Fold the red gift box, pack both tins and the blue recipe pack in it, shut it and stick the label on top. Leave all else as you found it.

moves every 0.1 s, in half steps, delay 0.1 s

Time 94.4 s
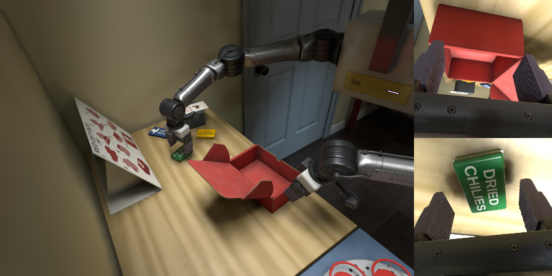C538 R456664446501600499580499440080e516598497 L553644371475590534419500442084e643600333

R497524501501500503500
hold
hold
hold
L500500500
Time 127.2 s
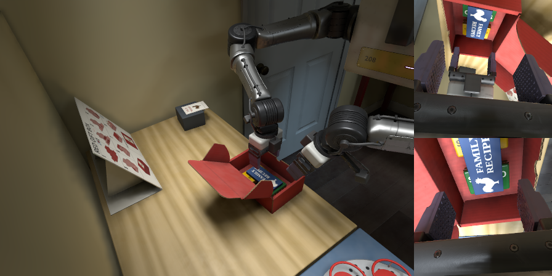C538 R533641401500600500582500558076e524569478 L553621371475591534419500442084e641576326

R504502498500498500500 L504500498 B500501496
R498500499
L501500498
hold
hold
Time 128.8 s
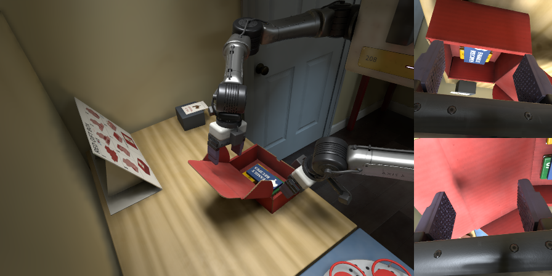C538 R496620385482598488580521556076e529563465 L550647376476591535418500443084e636591332

R449492464 L498524503
R484500488499500502500
R498502499 L500500500
R500502500499500502500
R499504497
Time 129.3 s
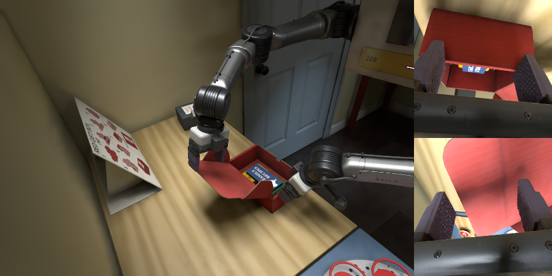C538 R487618379481597486580524556076e532565458 L550652377476591535418500442084e636592333

R496520495 L500506500
R494536491500498500500 L500512500500498500500
R495538492 L503516502
R498532496 L508518502
R502518501 L510520504
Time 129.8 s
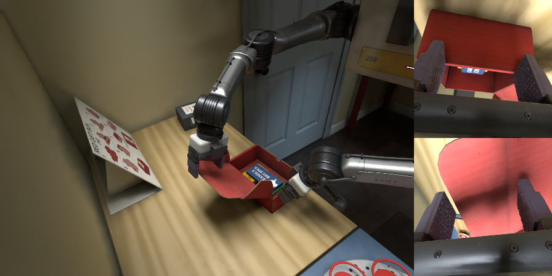C538 R486625377480597486579524556076e534570455 L550652377475590535419500442084e636593333

R509510505
R513498510e490488517
R518486513501500498500e487476520
R522476518502500497500e485478528
R528472519502500497500e486476531 Le498508503
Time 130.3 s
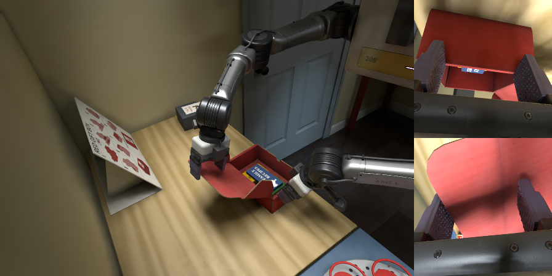C538 R488624379481597486579524556076e532567459 L550653377474590536419500442084e637593333

R535468524503500495500e484474535
R539460528504500493500e485464536
R546460533505500491500e486464538
R549460535507500493500e488468539
R553460537508498491500
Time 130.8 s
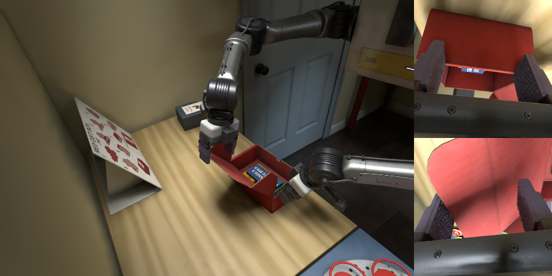C538 R499613386486598490580517557076e528558469 L550653377474590536419500441084e637594332

R554462538506498490500
R555466541505500491500
R553472539505500491500
R537484525
R515496509502500497500
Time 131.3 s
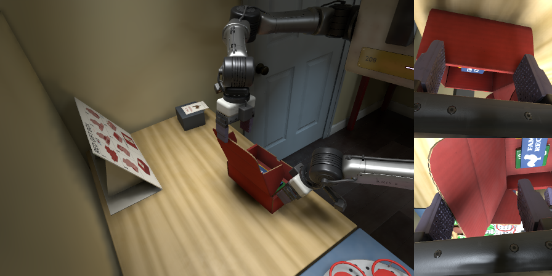C538 R511605395492600494581510558076e525553479 L550653377474590536419500441084e637594332

hold
hold
hold
hold
R503504502
R505504503
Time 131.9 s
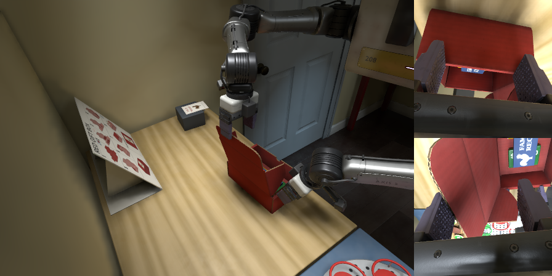C538 R511605395493600495581509558076e525553479 L550653377474590536419500441084e637594332

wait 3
R503502502500500500460
R503502502500500500460
R502502501500500500460
hold
R503502502501500498460
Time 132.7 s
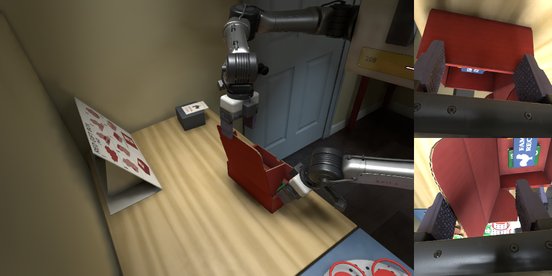C538 R511605396493600494581509558063e525553479 L550653377474590536419500441084e637594332

R503502502501500498460
R503502502500500500460
R503502502500500500460
R502502504500500500464
hold
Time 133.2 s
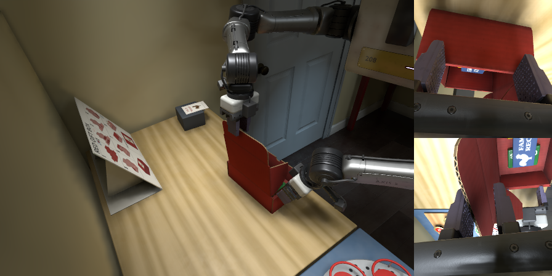C538 R511605396493600494581509558018e525554479 L550653377474590536419500441084e637594332

hold
hold
hold
hold
R503504502494500510500e498492511
